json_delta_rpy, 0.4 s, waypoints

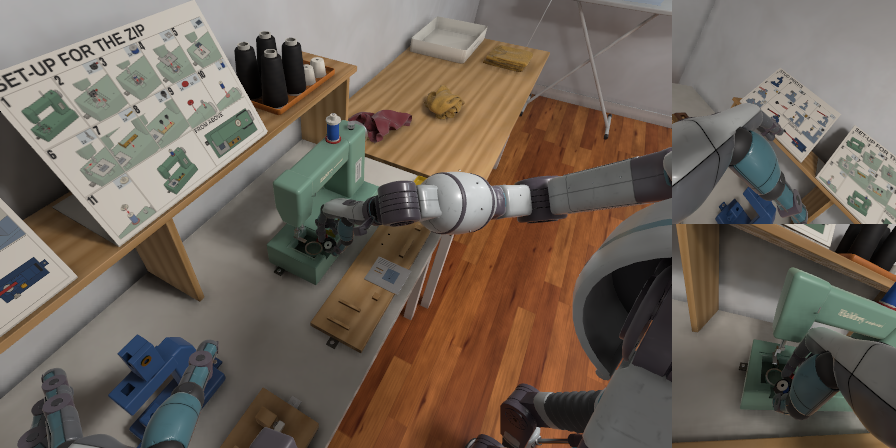R 640 128 109, 13 22 -97, 99 -6 12, 17, tips 21 32 153, 23 84 155, 9 55 84. L 420 598 455, 87 -37 -32, -42 -90 -9, 119, tips 21 13 152, 30 -130 154, 6 -130 154. Base. Camera 160 566 850, 50 -48 -72, -68 -73 1

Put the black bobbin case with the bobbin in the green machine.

{"right": {"position": {"x": -11.4, "y": -1.5, "z": 4.0}, "rotation": {"roll": 0.0, "pitch": 0.1, "yaw": 0.5}, "grip": 0.02, "thumb": {"thumb_x": 1.7, "thumb_y": 11.7, "thumb_z": -2.3}, "index": {"index_x": 1.8, "index_y": -10.4, "index_z": -1.8}, "middle": {"middle_x": 0.0, "middle_y": 0.0, "middle_z": -5.4}}, "left": {"position": {"x": -0.2, "y": -0.3, "z": 0.4}, "rotation": {"roll": 0.0, "pitch": 0.1, "yaw": 0.1}}, "base": {"forward": 0.0, "left": 0.3, "turn_left": 0.0}}
